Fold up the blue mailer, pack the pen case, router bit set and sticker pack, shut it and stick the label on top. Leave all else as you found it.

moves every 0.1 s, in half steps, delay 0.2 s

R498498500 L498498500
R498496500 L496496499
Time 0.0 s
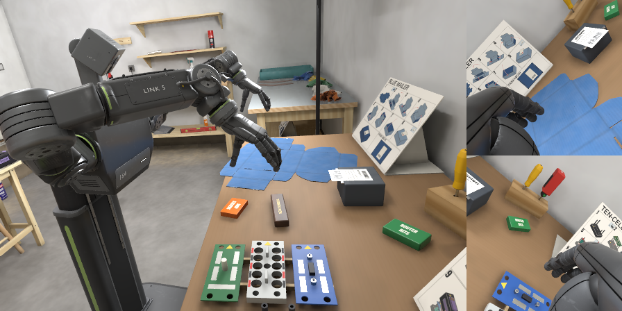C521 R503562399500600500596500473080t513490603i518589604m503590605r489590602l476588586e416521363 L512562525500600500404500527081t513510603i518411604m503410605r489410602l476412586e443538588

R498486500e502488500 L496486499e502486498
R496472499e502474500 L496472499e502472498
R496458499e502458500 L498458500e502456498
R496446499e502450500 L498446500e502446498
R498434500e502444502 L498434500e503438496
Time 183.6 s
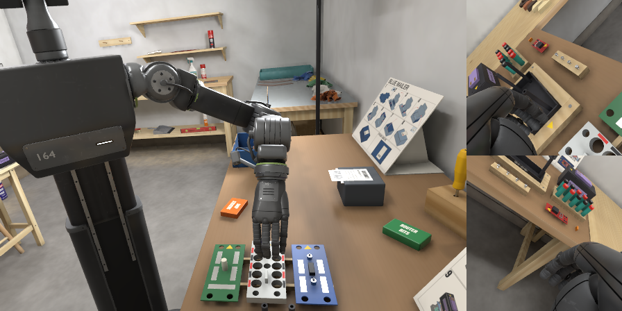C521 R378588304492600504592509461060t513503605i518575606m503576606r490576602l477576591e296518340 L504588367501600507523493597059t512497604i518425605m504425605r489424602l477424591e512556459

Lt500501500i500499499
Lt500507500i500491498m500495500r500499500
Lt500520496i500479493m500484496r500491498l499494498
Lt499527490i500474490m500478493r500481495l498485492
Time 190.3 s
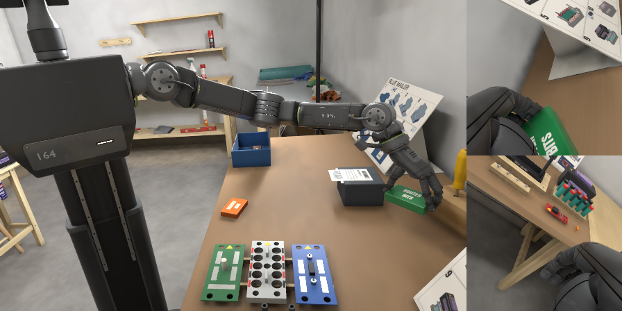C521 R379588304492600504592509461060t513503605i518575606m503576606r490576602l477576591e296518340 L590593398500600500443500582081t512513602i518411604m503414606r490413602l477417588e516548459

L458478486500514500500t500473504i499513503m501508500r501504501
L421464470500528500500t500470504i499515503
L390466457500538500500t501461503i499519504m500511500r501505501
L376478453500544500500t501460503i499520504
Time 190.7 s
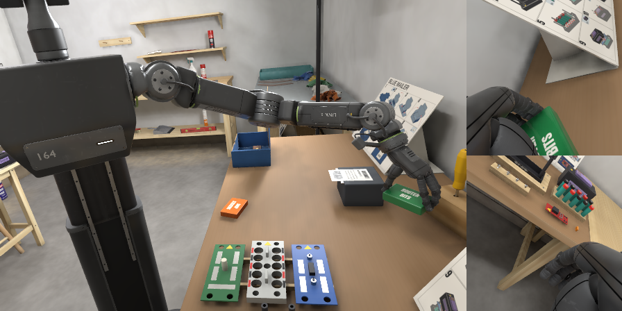C521 R379588304492600504592509461060t513503605i518575606m503576606r490576602l477576591e296518340 L587591397500600500447500585081t512514602i518411604m504414606r489413603l477417588e516548460

L373492451499546502500m500512500
L373496451499546502500
L373498449499546502500
L373498451499546502500
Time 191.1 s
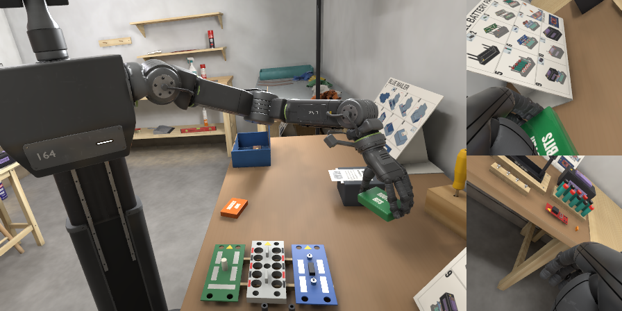C521 R378588304492600504592509461060t513503605i518575606m503576606r490576602l477576591e296518340 L566588388501600500470500595081t512513602i518411604m503414606r490413603l477417588e513548467

L373498451499546502500
L373498451499546502500
L373498451499546502500
L373498451499546502500
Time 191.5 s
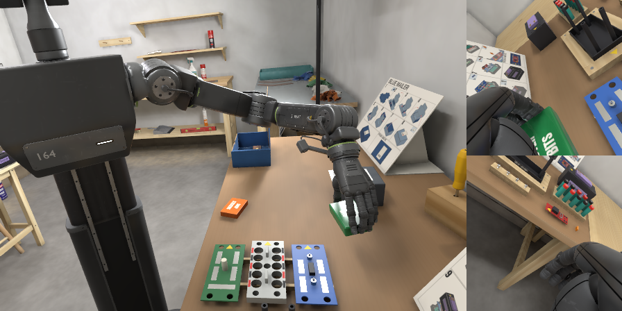C521 R378588304492600504592509461060t513503605i518575606m503576606r490576602l477576591e296518340 L545588379501600500497500600081t512513602i518411604m503414606r490413603l477417588e512550468

L373496451499546502500
L373496451499546502500
L373498451499546502500e500536445
L373498449499546502500e504532437
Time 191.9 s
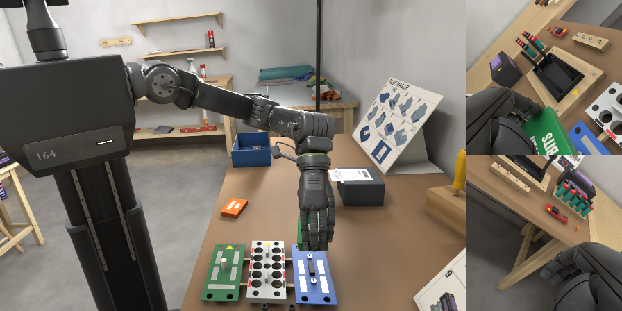C521 R378588304492600504592509461060t513503605i518575606m503576606r490576602l477576591e296518340 L523588370501600500524500597081t512513602i518411604m503414606r490413603l477417588e513551465

L373498449499546502500e507524430
L373496449497546501500e512508426
L375496450497546501500e511504419
L381496453497542501500e506506416
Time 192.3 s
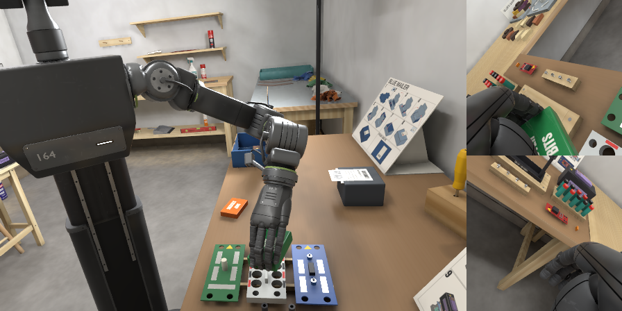C521 R378588304492600504592509461060t513503605i518575606m503576606r490576602l477576591e296518340 L501588361500600501550499587081t512513602i518411604m503414606r490413603l477417588e514556454

L416496468499530502500e502506436
L456496485t501462503i498520504m501512501r500506501
hold
hold
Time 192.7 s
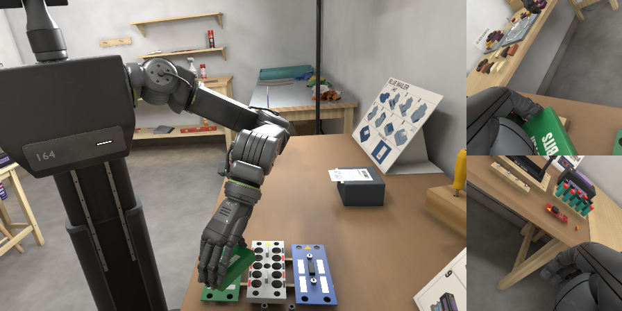C521 R378588304492600504592509461060t513503605i518575606m503576606r490576602l477576591e296518340 L483588353500600500568500574081t512513602i518411604m503414606r489413603l477417588e515557441

hold
hold
hold
B499501503
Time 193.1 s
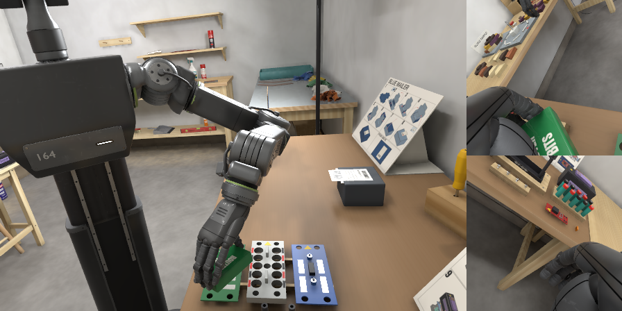C521 R378588304492600504592509461060t513503605i518575606m503576606r490576602l477576591e296518340 L483588353500600500569500573081t513513602i517411604m503414606r489413603l477417588e515557440

B495502510
B490505522
B485507534
B479510545
